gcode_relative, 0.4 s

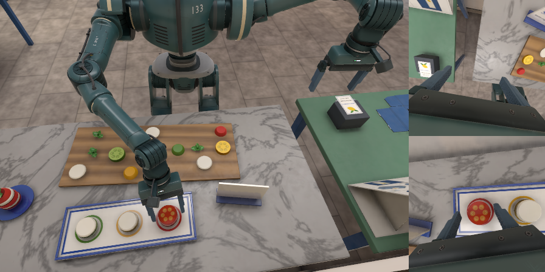R 675 -50 929, 41 11 -90, 24 -97 -1, 74. L 400 448 1149, 0 0 -100, 0 -100 0, 110. Base. Camera 870 27 1585, -57 6 -82, 6 100 3

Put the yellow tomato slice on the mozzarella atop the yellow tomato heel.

T1 G91 G1 X-58.2 Y47.7 Z49.9 A-0.1 B0.2 C2.4 S74.2
